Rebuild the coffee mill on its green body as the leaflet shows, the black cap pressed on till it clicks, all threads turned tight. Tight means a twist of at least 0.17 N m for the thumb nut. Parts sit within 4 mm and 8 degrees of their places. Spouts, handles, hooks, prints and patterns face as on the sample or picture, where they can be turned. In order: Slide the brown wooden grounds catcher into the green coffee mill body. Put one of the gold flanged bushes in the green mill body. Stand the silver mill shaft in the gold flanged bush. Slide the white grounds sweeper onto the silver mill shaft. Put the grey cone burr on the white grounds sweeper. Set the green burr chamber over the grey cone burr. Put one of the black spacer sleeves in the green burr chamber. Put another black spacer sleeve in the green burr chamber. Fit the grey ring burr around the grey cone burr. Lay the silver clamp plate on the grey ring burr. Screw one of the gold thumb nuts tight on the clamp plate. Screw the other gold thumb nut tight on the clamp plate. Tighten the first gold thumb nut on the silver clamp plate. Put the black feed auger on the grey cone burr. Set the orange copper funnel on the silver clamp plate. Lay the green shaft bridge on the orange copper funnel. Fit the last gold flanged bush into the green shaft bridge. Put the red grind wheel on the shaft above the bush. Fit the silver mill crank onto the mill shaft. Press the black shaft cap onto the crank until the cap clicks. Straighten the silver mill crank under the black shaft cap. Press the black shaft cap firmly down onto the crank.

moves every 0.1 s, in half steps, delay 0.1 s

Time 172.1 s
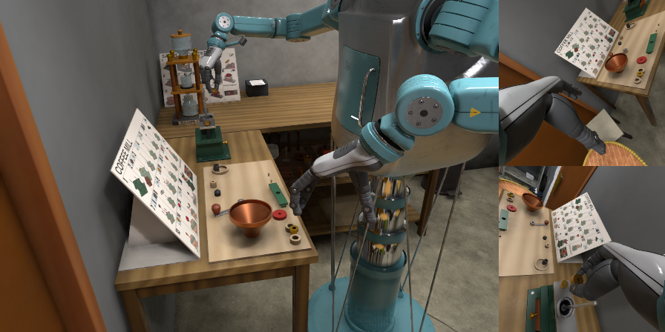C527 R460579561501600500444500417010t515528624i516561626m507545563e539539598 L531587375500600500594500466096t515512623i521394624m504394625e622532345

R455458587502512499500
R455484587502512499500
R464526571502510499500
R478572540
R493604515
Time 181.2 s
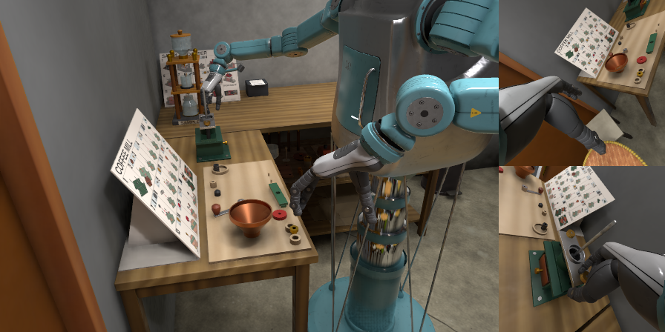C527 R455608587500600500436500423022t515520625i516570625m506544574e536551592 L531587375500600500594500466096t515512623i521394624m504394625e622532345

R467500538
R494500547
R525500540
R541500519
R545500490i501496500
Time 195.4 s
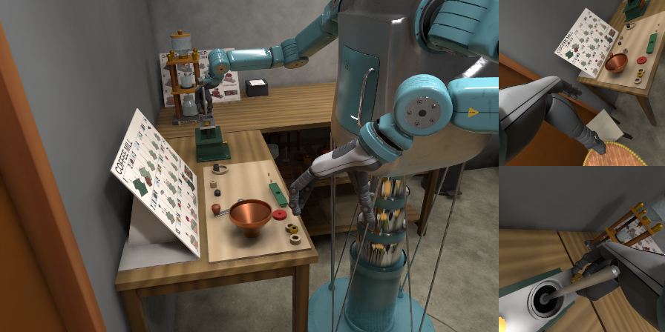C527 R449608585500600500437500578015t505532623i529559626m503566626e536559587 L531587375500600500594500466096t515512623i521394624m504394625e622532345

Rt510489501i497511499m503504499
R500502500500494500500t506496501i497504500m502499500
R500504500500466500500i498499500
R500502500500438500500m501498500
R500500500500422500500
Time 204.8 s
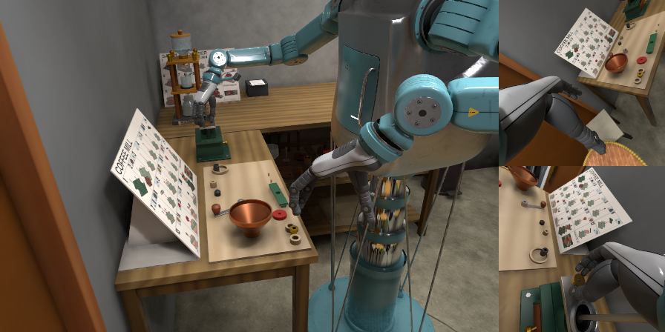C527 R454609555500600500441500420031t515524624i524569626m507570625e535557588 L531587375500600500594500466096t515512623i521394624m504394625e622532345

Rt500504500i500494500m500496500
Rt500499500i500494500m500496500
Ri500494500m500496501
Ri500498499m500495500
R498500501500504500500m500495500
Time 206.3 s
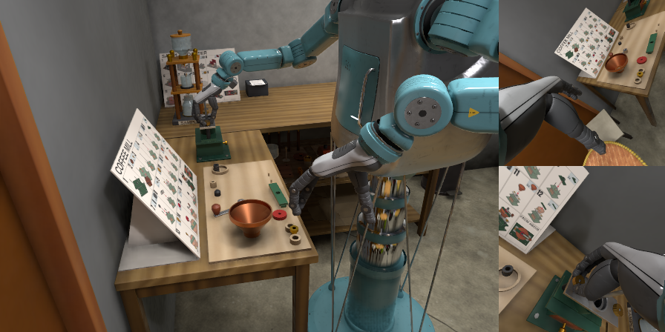C527 R454609554500600499400500497013t509531623i524555624m507563626e543560590 L531587375500600500594500466096t515512623i521394624m504394625e622532345

R500500506502564499500t512530488
R501500508502566499500
R502500506502566499500
R502500506501564497500t514530488i497486494
R502500506501564497500
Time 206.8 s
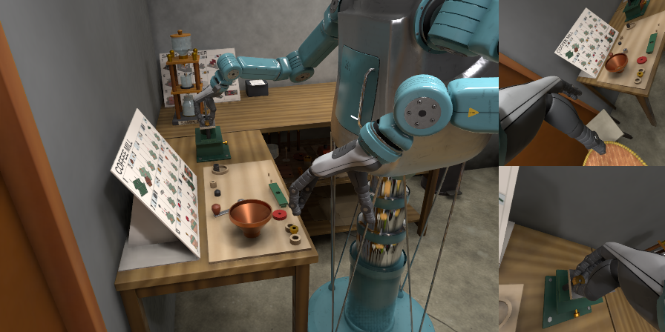C527 R453609554499600499414499552012t508531623i523555625m505563626e539570579 L531587375500600500594500466096t515512623i521394624m504394625e622532345

R505500507501562497500
R506500504501540497500
R506500504501518497500t516530488
hold
Rt518530488m500479490
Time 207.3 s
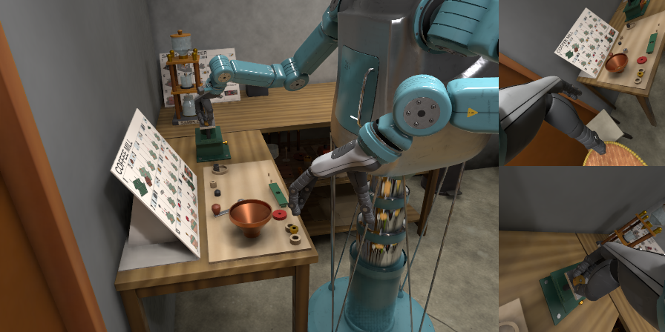C527 R453609554499600499437500577012t507531623i523554625m505563626e533574569 L531587375500600500594500466096t515512623i521394624m504394625e622532345

R506500506501502497500
Rt510516496i499493498m501489496
R506498506t499500500i500499500m504501500
Rt499499500i500501500m504502501
R506498504t499498500i499501500m501502500
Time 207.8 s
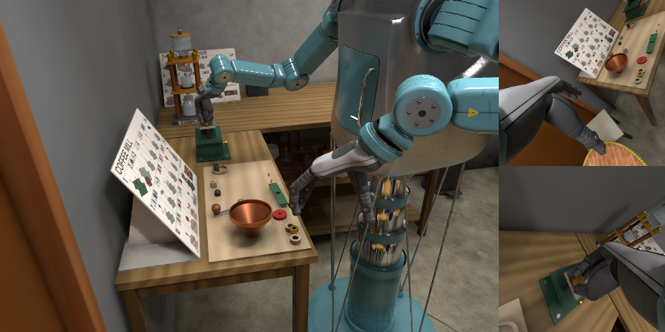C527 R453608554499600499437500577014t507530623i524555626m504563626e533574569 L531587375500600500594500466096t515512623i521394624m504394625e622532345

Rt501498499i499502499m500502499
Rt501497499i499502499m500503499
Rt504493501i499512500m501508499
Rt505494501i500515499
R503496503t506496501i499514499m502503500
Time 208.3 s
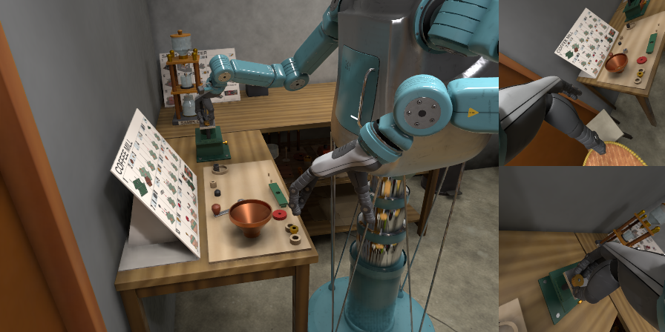C527 R453608555499600500438500578027t509525623i524564625m504570626e533574569 L531587375500600500594500465096t515512623i521394624m504394625e622532345

R500488500i500505500
R502474493498498501500t503500501i500499501m501498500
R507458485497494503500e496490512
R507458485496494506500
R504478492
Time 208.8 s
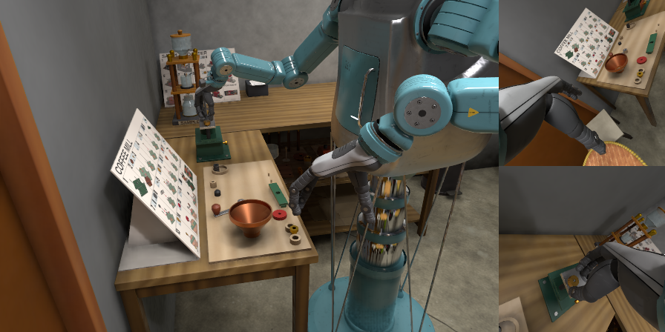C527 R454601553498600498435500576033t514523625i524571626m506571625e533573571 L531587375500600500594500466096t515512623i521394624m504394625e622532345

hold
hold
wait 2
Rt501499500i500502500
Rt501492501i499510502m499491494
Rt500479501i496523501m499478478
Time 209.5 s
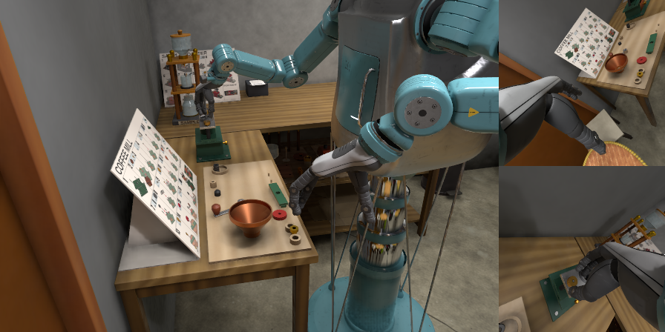C527 R455600552497600497435500576033t515523625i524571626m506570625e533572572 L531587375500600500594500466096t515512623i521394624m504394625e622532345

Rt500472500i493528499m500474459
Rt500474498i493523497m501482460
Rt500482497i495514497
Rm501500487
Rt500496499i499503499m500501494
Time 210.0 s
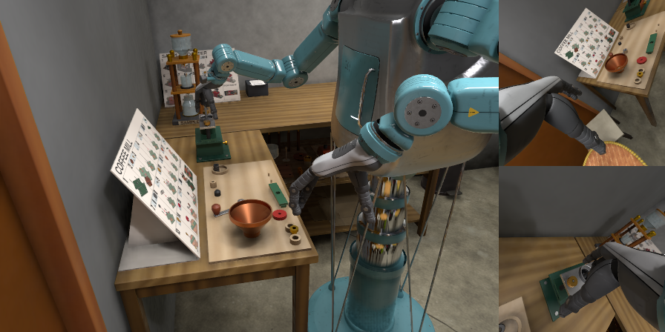C527 R455600552497600497435500576068t515490624i516604624m506543579e533572572 L531587375500600500594500466096t515512623i521394624m504394625e622532345

hold
R504498492498496501500t500510501i499495501
R510492479494492506500t500512502i499489502
R517498464488486513500t500513501i500489501
R523516451483480517500t500510500i500488500
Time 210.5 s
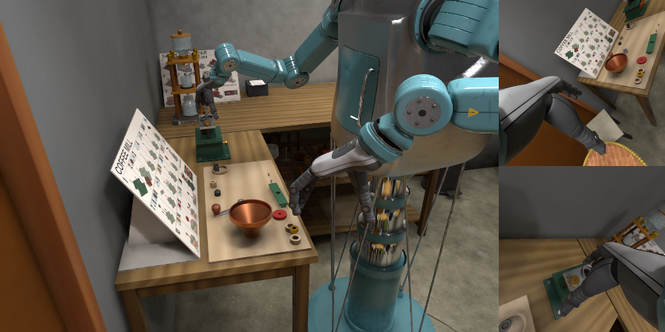C527 R456599549494600494432500573060t515496624i515598625m506544575e534573572 L531587375500600500594500466096t515512623i521394624m504394625e622532345

R526530444479476518500t500506500i500489500
R528536441477476519500i500488500
R528544441476476517500t500501498i500488500
R526556442478476516500t500507499i500490500
R521574452481480513500t500510500i500495500e556516501
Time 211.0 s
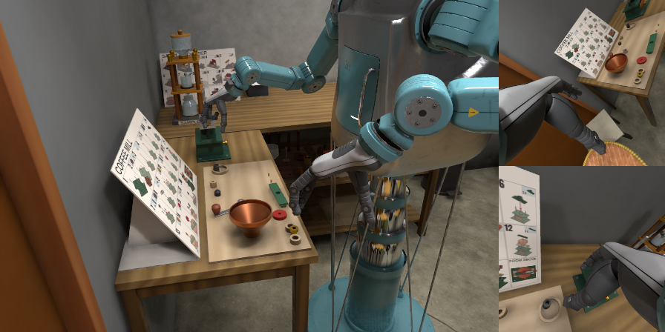C527 R462608533482594473418500557042t515505625i515580625m506544575e548579574 L531587375500600500594500466096t515512623i521394624m504394625e622532345

R512594470486488509500t500511500i500497500e544516492
R506596487493494505500t500501500i500497500
R502584495t500504500i501492499m500500498
R502556499t500502500i500499500m500500499
R502526499t500504500i500502500m500500501
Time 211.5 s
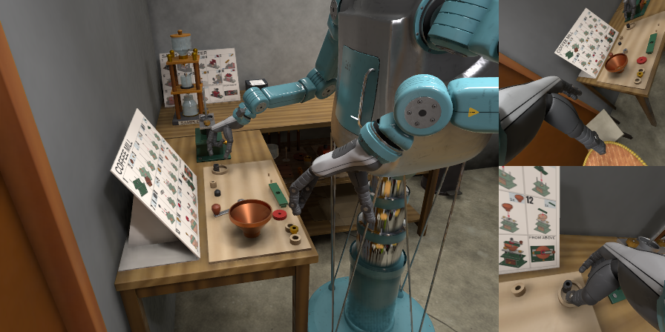C527 R464630527479591464413500550028t515514625i515572625m506544573e559583571 L531587375500600500594500466096t515512623i521394624m504394625e622532345

Rt500503500m500500501
hold
hold
hold
R492506490t500503500i500498500
R484514480498500501500t500505500i500495500
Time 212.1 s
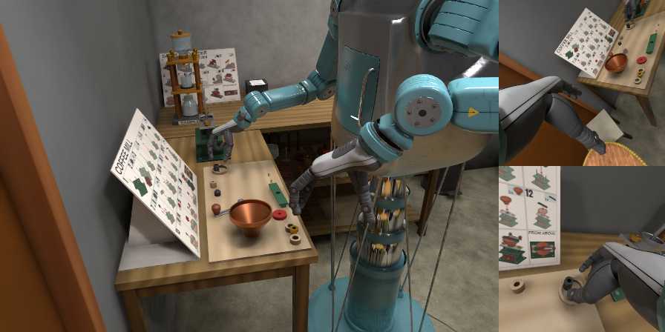C527 R464632527479591464413500550027t515518625i515575625m506544574e559584570 L531587375500600500594500466096t515512623i521394624m504394625e622532345

R487522481t500505500
R492524490t500505500i500495500
R497516497t500505500i500495500
R499506498t500505500i500495500
Rt500505500i500495500
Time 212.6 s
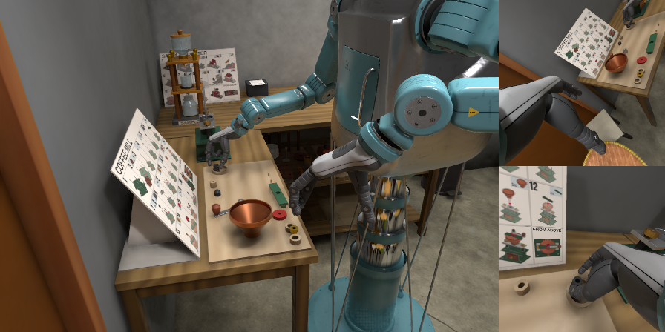C527 R462637524479590463413500550016t515525625i515569625m506543574e557586566 L531587375500600500594500466096t515512623i521394624m504394625e622532345

Rt500505500i500495500
Rt500505500i500495500
Rt500505500i500495500
Rt499505500i500495500
Rt499503500
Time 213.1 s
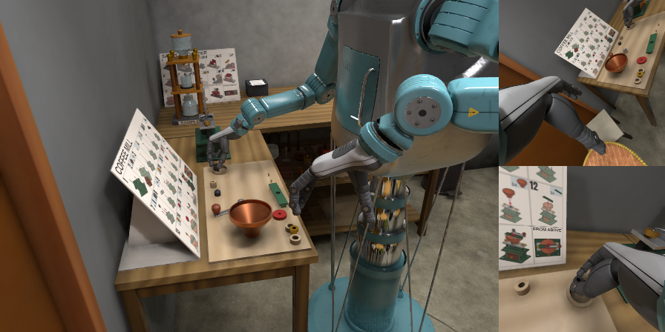C527 R462637524479590463413500550006t515531625i515562626m506543574e557586566 L531587375500600500594500466096t515512623i521394624m504394625e622532345

Rt500504499i500496499
Rt501508497i501492497m500500497
hold
R501488502t501511497i501490497m500500497
R499464504m500500497
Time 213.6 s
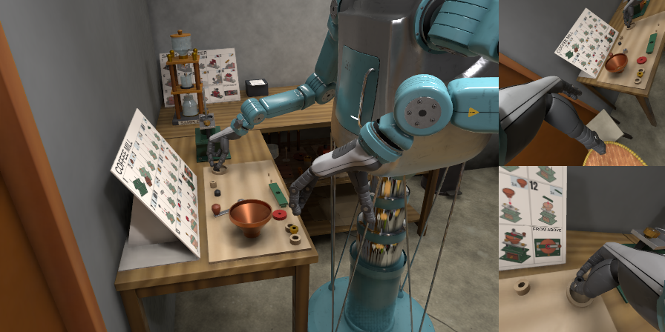C527 R462637524479590463413500550004t515533624i516560625m506544572e557586566 L531587375500600500594500466096t515512623i521394624m504394625e622532345

R498438511t501507499i501494499m500500497
R495416521t501505499i501496499m500500497e485472540
R491406535m500500497
R489408545
R488412553m500500499
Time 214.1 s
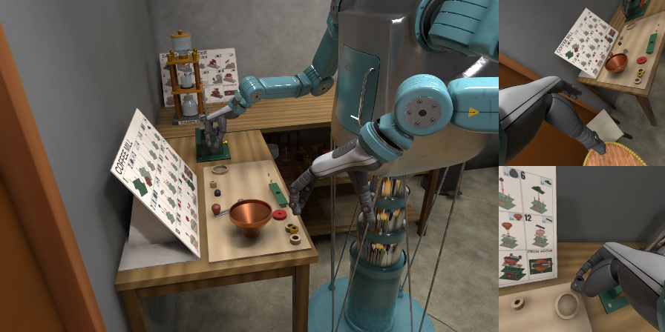C527 R461617530478590463413500550004t515533625i516560626m506544568e555581574 L531587375500600500594500466096t515512623i521394624m504394625e622532345

R485416559
R484418561
R485418563
R485418563e490442548
R486418562
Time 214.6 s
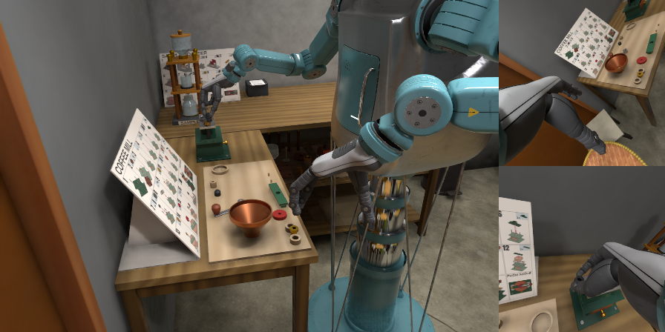C527 R457595545479590463413500550004t516533625i516560626m506544567e552569586 L531587375500600500594500466096t515512623i521394624m504394625e622532345

R485418563
R485420563
R485420563
R485420563
R486428556
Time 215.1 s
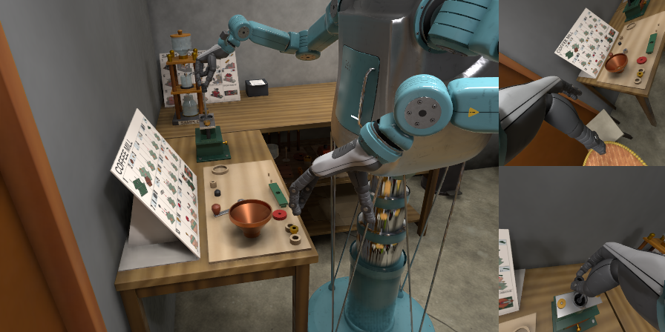C527 R453573562479590463413500550004t516533625i516560626m506544567e549555596 L531587375500600500594500466096t515512623i521394624m504394625e622532345

R489442546
R493462532
hold
hold
R500500500
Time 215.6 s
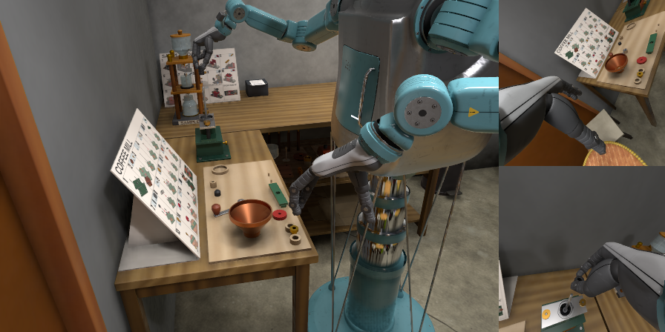C527 R451562571479590463413500550004t516533625i516560626m506544567e547547599 L531587375500600500594500466096t515512623i521394624m504394625e622532345

R500500500
R500504500
R499526498498500501500
R500550494
R501558496
R501550497501500502500
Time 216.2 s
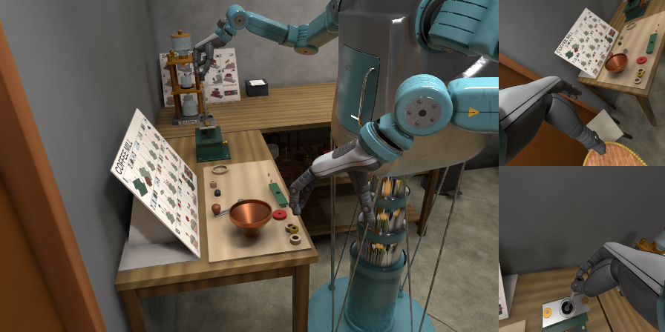C527 R451569570479590462413500550004t516533625i516560626m506544567e549550598 L531587375500600500594500466096t515512623i521394624m504394625e622532345

R499528498
R499510498
hold
hold
hold
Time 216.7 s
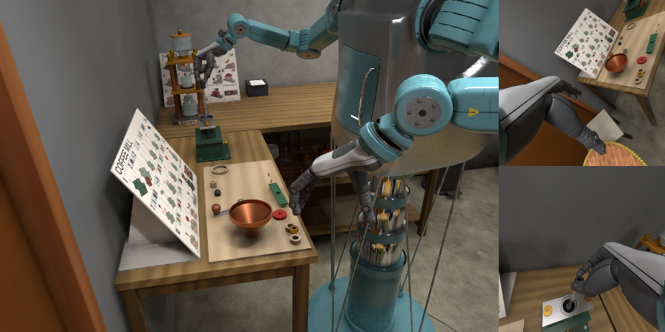C527 R451575570478590462413499550004t516533625i516560626m506544567e550554597 L531587375500600500594500466096t515512623i521394624m504394625e622532345

R501522502
R500546500
R500562500
R500566500
R500570500
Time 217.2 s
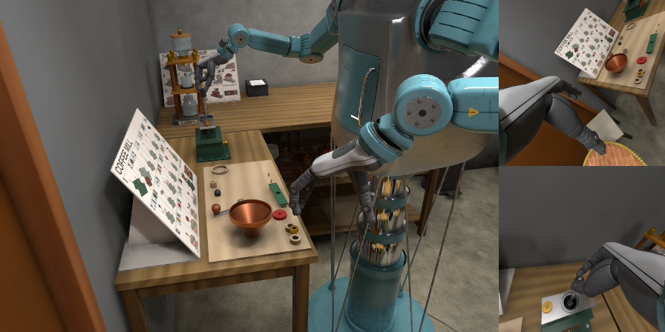C527 R451584570478590462413500550004t516533625i516560626m506544567e552557595 L531587375500600500594500466096t515512623i521394624m504394625e622532345

R500568500
R500568500
R500566500
R500560500
R500550500
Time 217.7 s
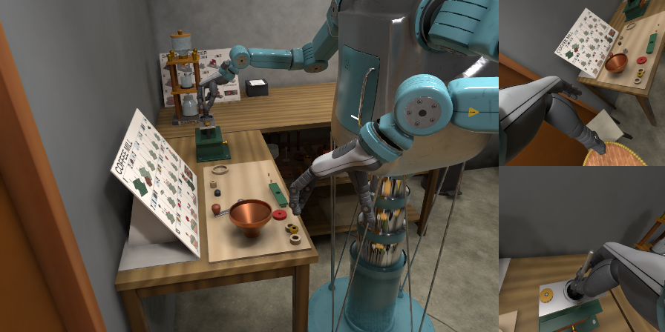C527 R451602570478590462413500550004t516533625i516560626m506544567e555565591 L531587375500600500594500466096t515512623i521394624m504394625e622532345

R500528500
hold
R500500500
hold
hold
R500498500t501502499i500497499
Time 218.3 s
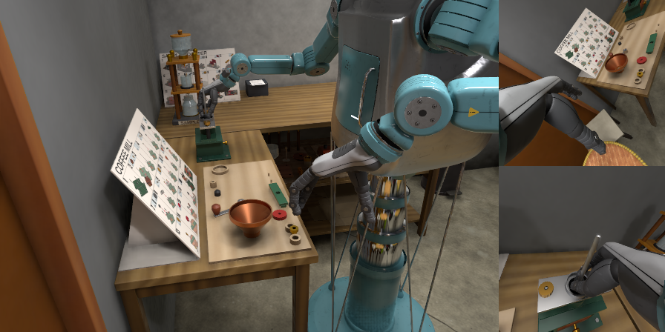C527 R451607570478590462413499550004t516533625i516560626m506544567e555567589 L531587375500600500594500466096t515512623i521394624m504394625e622532345

Rt499500500i500500501
Rt500499500i500501500
Rt500499500i500502500
Rt500498500i500502499
Rt500497500i500503500
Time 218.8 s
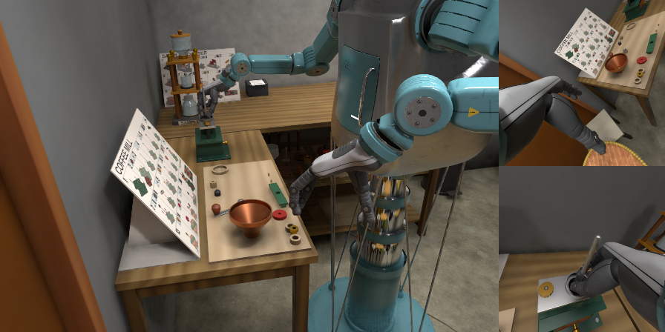C527 R451607570478590462413499550006t515532625i516562626m506544567e555567589 L531587375500600500594500466096t515512623i521394624m504394625e622532345

R500498500t500493500i500507500m500500502
R500496500i499506500m500499504
R500492500
R500488500m500499504e497490510
Rm500500502
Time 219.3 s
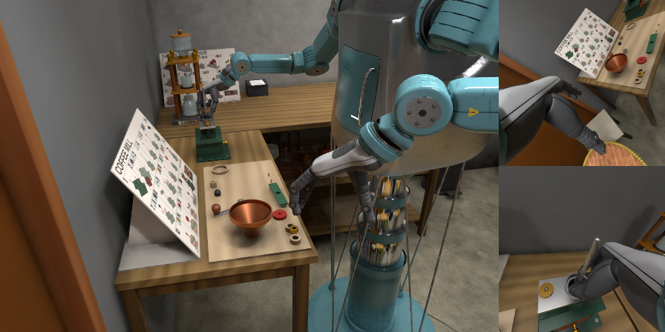C527 R451606570478590462413499550016t515525625i515569626m506543571e555567589 L531587375500600500594500466096t515512623i521394624m504394625e622532345

Rm500500502
R500500500m500501502
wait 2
Rt500499500i500501500m500500501
Rt500492501i501511501m499500509
Rt500479502i503523502m498513534
Rt500470500i506531500m497541548
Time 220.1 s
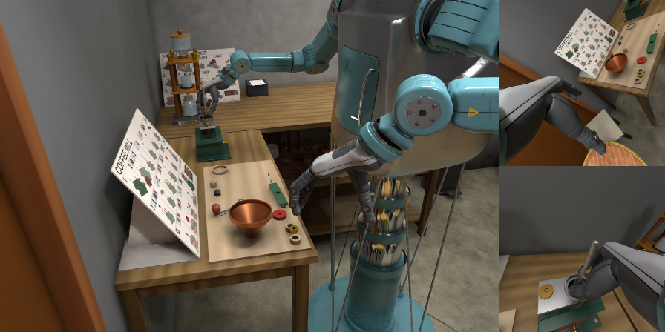C527 R451605570478590462413499550019t515523625i515572626m506543576e555566590 L531587375500600500594500466096t515512623i521394624m504394625e622532345

Rt500472498m500561540
Rt500482497i506515497m502551519
Rt500491497m502526502
Rt500496499m501510499
hold
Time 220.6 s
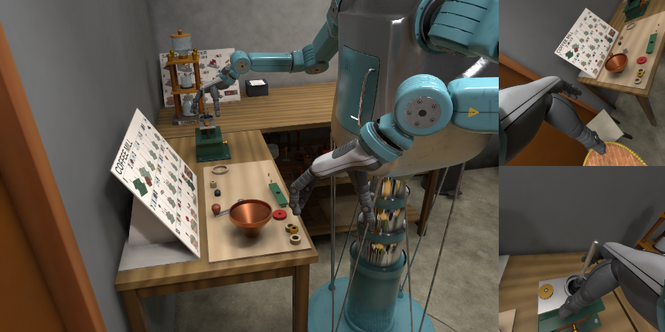C527 R451605570478590462413499550096t515489623i523605625m506602626e555566590 L531587375500600500594500466096t515512623i521394624m504394625e622532345

hold
hold
R500470500t500507501i500492501m500494500
R501440496499498498500t500511501i500486501m500488500
R499424475501496497500t500512501i500486501m500488500
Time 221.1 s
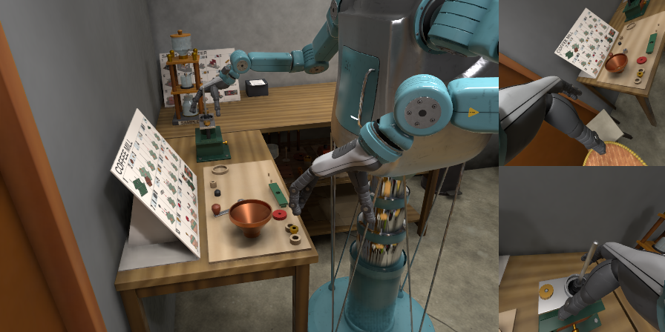C527 R451603570478590462413500550096t515489623i524604625m506605625e555565591 L531587375500600500594500466096t515512623i521394624m504394625e622532345

R499426445504494494500t500513500i500489500m500488500
R499456415509490488500t500512500i500489500m500488500
R499494396510486486500t500512500i500489500m500488500
R498520390510486486500t500513500i500489500m500488500
R498532390510486486500t500511500i500488500m500488500
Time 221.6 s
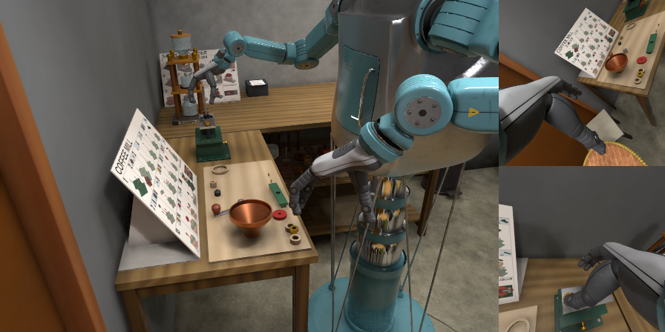C527 R451590554487593466410504544061t515509624i524583626m506585625e545562589 L531587375500600500594500466096t515512623i521394624m504394625e622532345

R505536392508486487500t500510500i500488500m500488500
R512536392508486487500t500509500i500494500m501490500
R519538393510486486500t500502500i500495500m501495500
R524538396512486485500t500503500i500498500m500497500
R531538397512486487500t500500499
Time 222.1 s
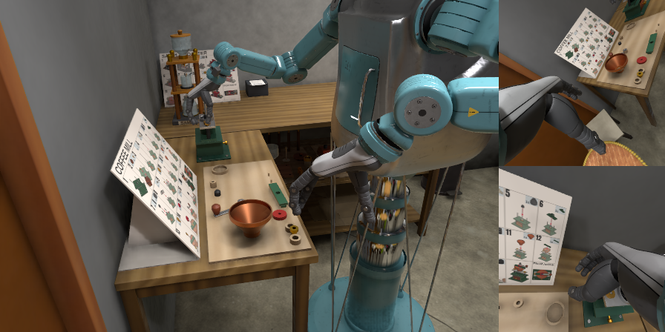C527 R454599525503596474406512533032t515523625i524570626m507570625e532570573 L531587375500600500594500466096t515512623i521394624m504394625e622532345

R538536399510486488500t500506499i500496499m500496499
R545536403510486488500t499500500i500499500m500499500
R549538406510486488500t500505499i500498499m500498499
R551538405513488489500t500500501i500502500m500501500e486514433
R549538408513488489500e488512432
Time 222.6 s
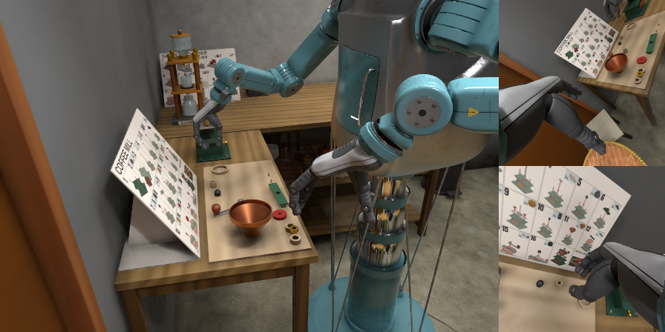C527 R465609499517597485405520522026t515525624i524566625m506567625e526577555 L531587375500600500594500466096t515512623i521394624m504394625e622532345

R544532422509488490500
R534528441505492492500
R518516468502496495500
R507506489
hold
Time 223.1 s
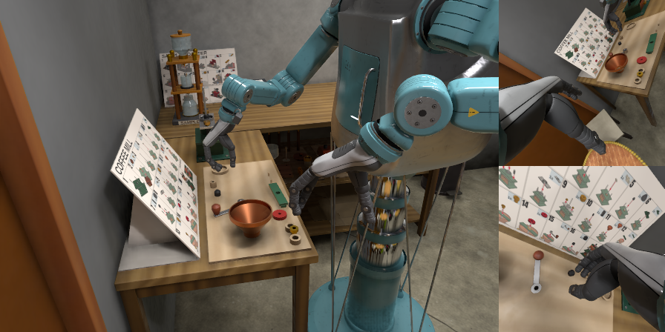C527 R475617481526597495405526517027t515525625i524568625m506568625e524579541 L531587375500600500594500466096t515512623i521394624m504394625e622532345

R500500500500500500500
R500500500
B501502505
B502509518
B502519536
